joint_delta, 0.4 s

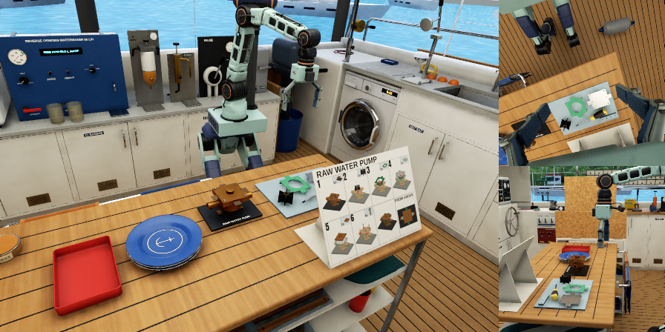R joints -17 8 2 94 0 78 20, 438 144 282, 0 0 -100, 0 100 0, 138. Torso joints 237. Base. Camera 1557 -561 745, -79 35 -50, 37 93 5

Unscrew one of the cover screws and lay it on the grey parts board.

R500500500500500501500500 B588461548
